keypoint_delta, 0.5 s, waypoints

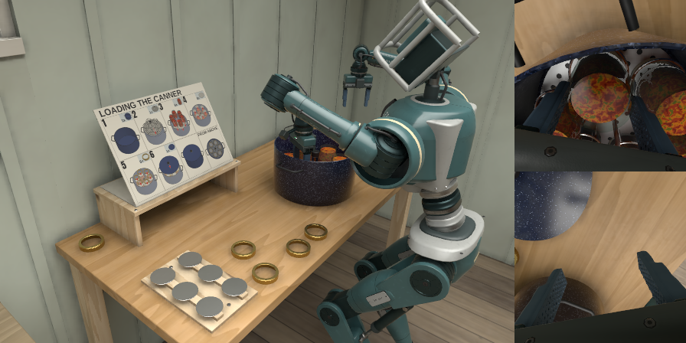R 419 514 1666, 1 100 0, 100 -1 3, 80. L 163 636 1316, -1 100 0, -35 0 94, 66. Base. Camera 765, 0 45 89, 100 -1 0

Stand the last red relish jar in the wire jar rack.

R499501501501500499501500499 L500498500503500491496500509 B500500500
